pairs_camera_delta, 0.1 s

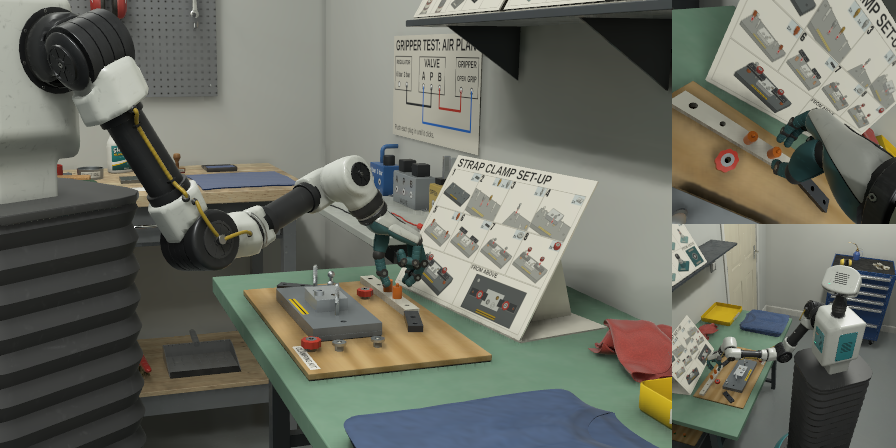R 114 102 1651, -1 98 19, 95 -5 30, 26, tips 15 26 124, 24 68 125, 6 68 125, -10 40 66, -21 40 59. Base. Camera 481, 0 -98 -19

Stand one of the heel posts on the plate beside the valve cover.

position x=+0 y=+13 z=+3 rotation rx=+0.1 ry=+0.0 rz=-0.1 grip=-5 thumb thumb_x=+0 thumb_y=+3 thumb_z=-1 index index_x=+0 index_y=-2 index_z=+0 middle middle_x=+0 middle_y=-2 middle_z=+0 ring ring_x=+0 ring_y=+0 ring_z=+0 little little_x=+0 little_y=+0 little_z=+0 | base forward=+0 left=+0 turn_left=+0.0
